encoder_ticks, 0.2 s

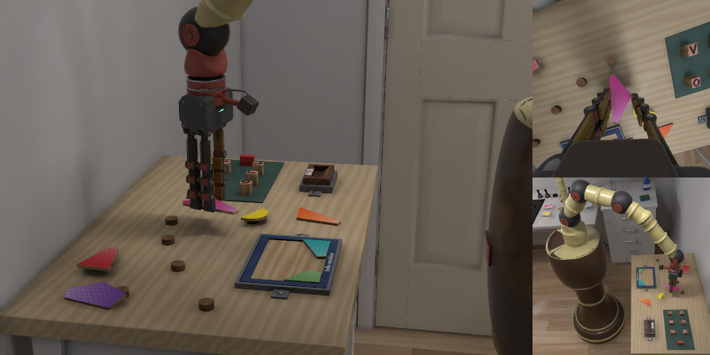R joints 22 35 52 53 -1 40 -3, 640 -254 62, -1 -2 -100, -30 -95 2, 42. Torso joints 404. Base. Camera 330 1019 533, 16 -93 -32, -99 -16 -1
2301,2447,2634,2649,2031,2507,2009,42,404,0,0,2048

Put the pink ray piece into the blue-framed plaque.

2290,2343,2704,2756,2019,2451,2125,39,404,0,0,2048
